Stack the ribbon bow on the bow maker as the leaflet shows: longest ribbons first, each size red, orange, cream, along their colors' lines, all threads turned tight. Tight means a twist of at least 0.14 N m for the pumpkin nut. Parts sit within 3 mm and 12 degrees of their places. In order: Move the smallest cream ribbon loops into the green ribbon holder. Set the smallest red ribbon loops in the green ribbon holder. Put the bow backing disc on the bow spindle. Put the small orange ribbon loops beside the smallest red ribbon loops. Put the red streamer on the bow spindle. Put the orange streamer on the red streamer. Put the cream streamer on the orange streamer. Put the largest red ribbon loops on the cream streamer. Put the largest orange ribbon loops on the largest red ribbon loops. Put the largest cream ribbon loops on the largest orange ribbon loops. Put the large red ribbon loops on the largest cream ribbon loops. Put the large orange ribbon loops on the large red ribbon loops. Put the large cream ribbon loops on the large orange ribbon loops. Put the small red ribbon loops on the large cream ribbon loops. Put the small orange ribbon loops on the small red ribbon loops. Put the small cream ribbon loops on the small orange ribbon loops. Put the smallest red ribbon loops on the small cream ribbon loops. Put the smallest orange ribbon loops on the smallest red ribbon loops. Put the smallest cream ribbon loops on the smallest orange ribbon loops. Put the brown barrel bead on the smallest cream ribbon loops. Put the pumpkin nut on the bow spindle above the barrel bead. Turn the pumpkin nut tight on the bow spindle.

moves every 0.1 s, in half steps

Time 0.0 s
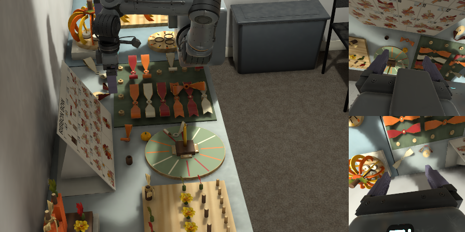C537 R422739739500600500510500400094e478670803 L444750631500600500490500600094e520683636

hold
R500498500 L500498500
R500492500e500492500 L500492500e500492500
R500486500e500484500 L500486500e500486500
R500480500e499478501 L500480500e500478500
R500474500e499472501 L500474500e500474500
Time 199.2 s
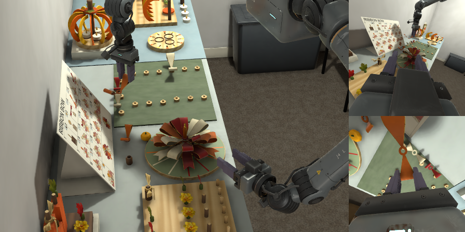C537 R452779680500600500418500557034e483671735 L533757545437501578578501563049e623685498

R588484413499538499500
R588482413500538500500
R589484414501538499500
R589482414500538497500
R589482414499538499500e476516427
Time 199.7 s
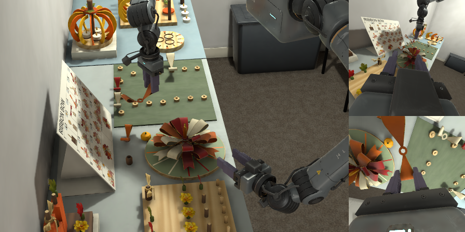C537 R477774656500600500444500583034e477674722 L533757545437501578578501563049e623685498

R588484413500538500500e472508411
R588486413500538500500e471494393
R588488413500538500500e476484377
R589492414500538500500e485482369
R588494415499534499500e499488370
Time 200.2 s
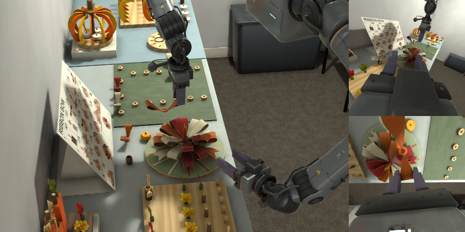C537 R502770631500600500477500597034e471673691 L533757545437501578578501563049e623685498

R582496421500526497500e512492374
R563498439501516499500e515490399
R542500460500508500500e514496435
R520506481e508502471
R506512495
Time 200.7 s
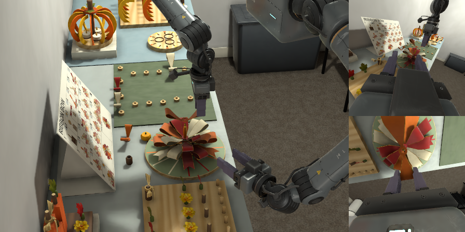C537 R517770617500600500490500600034e474671668 L533757545437501578578501563049e623685498

R500512500
R500508500
hold
hold
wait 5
R499502501
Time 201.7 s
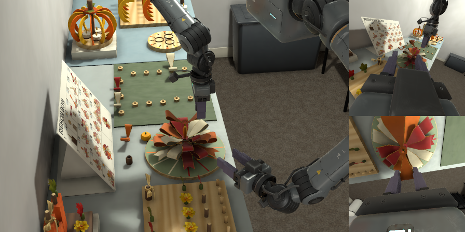C537 R517772617500600500490500600034e474672668 L533757545437501578578501563049e623685498

R497506500
R499516501
R500524500
R500528500
R500530500
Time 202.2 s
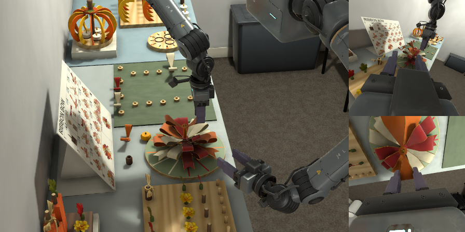C537 R517778617501600500490500600034e475676668 L533757545437501578578501563049e623685498

R500540500
R499548499
R500542500
R500528500500502500500
R500514500
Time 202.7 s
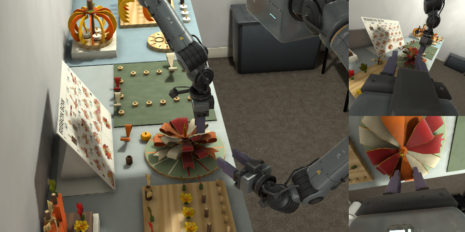C537 R517788617501600500491500600034e477683667 L533757545437501578578501563049e623685498

R500504500
hold
hold
R500500500500500500510
hold
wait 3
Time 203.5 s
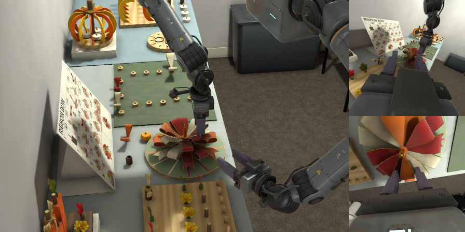C537 R517788617501600500491500600044e477683667 L533757545437501578578501563049e623685498

hold
R500486503
R498464504
R488456528500504500500
R473462568500510500500e475464570
